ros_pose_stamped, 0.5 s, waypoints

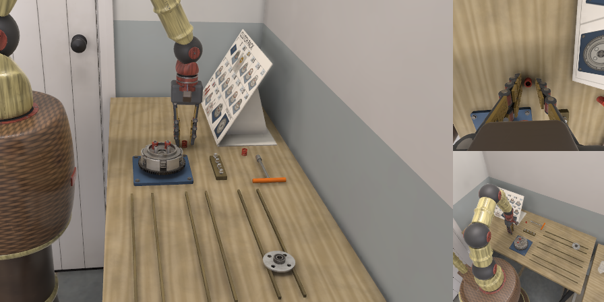R 498 226 850, -1 0 -100, 100 5 -1, 30. Base. Camera 469 -1273 1544, 10 89 -44, 100 -8 6
pose: {position: {x: 0.4979, y: 0.2259, z: 0.8498}, orientation: {x: -0.691, y: -0.723, z: 0.004, w: 0.002}}
gripper: {position: 0.0297}
base: {forward: 0.0000, left: 0.0000, turn_left: 0.000}

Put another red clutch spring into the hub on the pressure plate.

pose: {position: {x: 0.4976, y: 0.2259, z: 0.8501}, orientation: {x: -0.691, y: -0.723, z: 0.005, w: 0.002}}
gripper: {position: 0.0118}
base: {forward: 0.0001, left: -0.0001, turn_left: 0.000}
